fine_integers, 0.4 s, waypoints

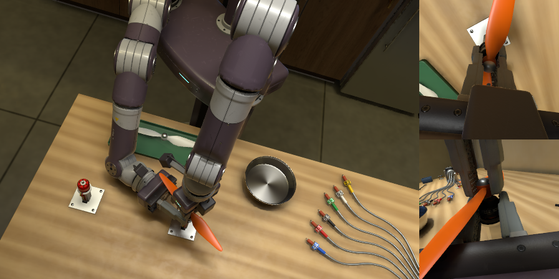R 330 364 935, -26 96 12, 96 27 0, 28. L 330 365 968, 0 1 -100, 100 5 0, 19. Base. Camera 601 551 1795, -44 -32 -84, -79 59 18
33006,36401,93545,-9341,-12234,-10528,2765,32956,36482,96820,-21581,-22763,-48,1925,0,0,0

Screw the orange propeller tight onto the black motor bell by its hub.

33020,36446,93534,-9373,-12205,-10479,1766,32878,36495,96809,-22954,-21409,-105,0,-5,0,-1
